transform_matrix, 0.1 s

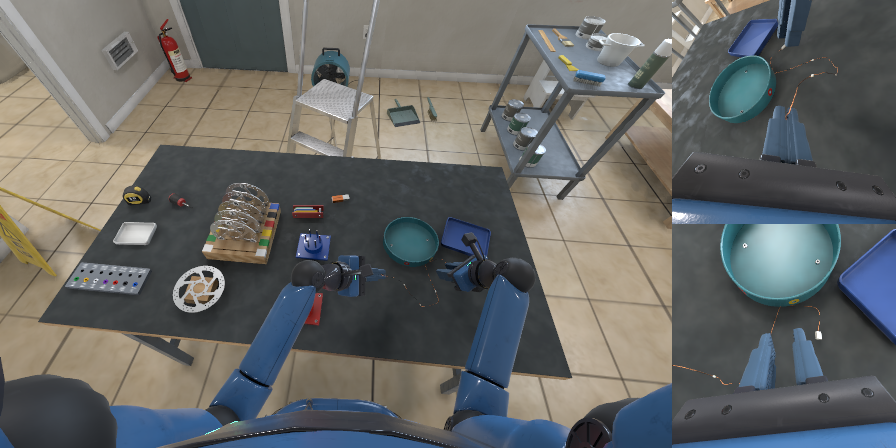R 501 -292 861, 47 30 -83, 59 -81 4, 24. L 466 -98 899, 34 -76 -55, -86 -2 -50, 2. Base. Camera 104 2 1611, 59 2 -81, 4 -100 0
right matrix: 0.659 0.589 0.468 0.501 0.508 -0.807 0.300 -0.292 0.555 0.040 -0.831 0.861; gripper: 0.024
left matrix: -0.373 -0.863 0.341 0.466 -0.647 -0.021 -0.762 -0.098 0.665 -0.505 -0.551 0.899; gripper: 0.002
base: 0.000 0.000 0.000

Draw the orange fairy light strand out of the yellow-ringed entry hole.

right matrix: 0.621 0.691 0.369 0.519 0.616 -0.722 0.316 -0.294 0.485 0.032 -0.874 0.863
left matrix: -0.373 -0.863 0.340 0.466 -0.647 -0.021 -0.762 -0.098 0.665 -0.505 -0.551 0.900; gripper: 0.000
